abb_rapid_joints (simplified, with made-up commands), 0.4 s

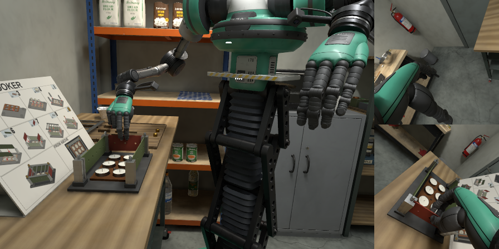R joints -22 43 -2 113 60 -47 -33, 357 -252 939, 7 6 -100, 76 65 9, 1, tips 15 39 124, 24 56 124, 6 56 125, -10 43 56, -22 41 51. L joints -13 48 15 130 42 -79 20, 393 337 1113, 0 1 -100, -100 1 0, 96, tips 15 12 123, 21 -106 124, 4 -106 125, -13 -107 122, -28 -104 102. Torso joints 462. Base. Camera 852 445 1191, -74 -63 -24, -66 75 3
T_ROB_R: MoveAbsJ [-21.7,43.3,-2.1,113.2,60.0,-46.7,-32.8], v10, fine, tool0;
T_ROB_R: g_MoveTo 1.4;
T_ROB_R: Set_thumb [15.0,39.4,123.9];
T_ROB_R: Set_index [23.7,55.7,124.4];
T_ROB_R: Set_middle [6.0,55.9,124.8];
T_ROB_R: Set_ring [-9.9,42.9,55.9];
T_ROB_R: Set_little [-21.8,41.1,51.1];
T_ROB_L: MoveAbsJ [-13.4,47.7,15.2,130.1,42.0,-78.7,19.7], v10, fine, tool0;
T_ROB_L: g_MoveTo 96.0;
T_ROB_L: Set_thumb [15.0,12.0,123.1];
T_ROB_L: Set_index [21.1,-105.7,124.2];
T_ROB_L: Set_middle [4.0,-106.2,125.3];
T_ROB_L: Set_ring [-12.6,-106.9,121.5];
T_ROB_L: Set_little [-28.1,-104.4,102.2];
Set_torso [462.2];
Set_base [0.0,0.0,0.0];

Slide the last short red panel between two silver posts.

T_ROB_R: MoveAbsJ [-21.7,43.2,-2.1,113.2,59.9,-46.7,-32.7], v10, fine, tool0;
T_ROB_R: g_MoveTo 14.3;
T_ROB_R: Set_thumb [15.0,31.4,123.9];
T_ROB_R: Set_index [23.6,61.2,125.4];
T_ROB_R: Set_middle [6.1,61.2,125.8];
T_ROB_R: Set_ring [-9.8,41.0,60.9];
T_ROB_R: Set_little [-20.9,39.9,56.3];
Set_base [0.1,0.1,0.0];
